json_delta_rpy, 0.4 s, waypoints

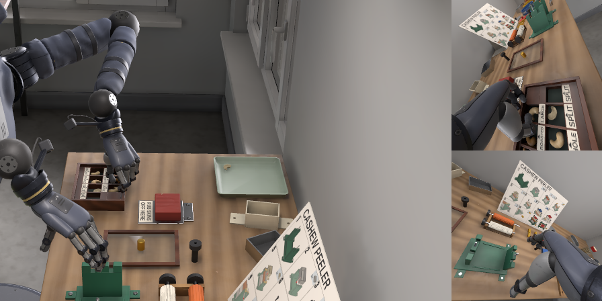R 503 -403 215, 0 0 -100, 100 0 0, 96, tips 15 -12 123, 21 106 124, 4 106 125, -13 107 122, -28 104 102. L 405 93 28, 0 0 -100, -74 67 0, 14, tips 17 -26 106, 17 -68 108, 6 -43 74, -10 -42 64, -21 -39 59. Base. Camera 988 -1451 1121, -17 85 -51, 97 23 6

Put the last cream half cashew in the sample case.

{"left": {"position": {"x": 0.1, "y": -0.5, "z": 43.0}, "thumb": {"thumb_x": 0.4, "thumb_y": 0.1, "thumb_z": -0.1}, "index": {"index_x": 0.5, "index_y": -0.1, "index_z": 0.2}, "middle": {"middle_x": -0.1, "middle_y": -0.1, "middle_z": 0.2}, "ring": {"ring_x": 0.0, "ring_y": 1.0, "ring_z": 1.2}, "little": {"little_x": 0.3, "little_y": 0.0, "little_z": 0.2}}}
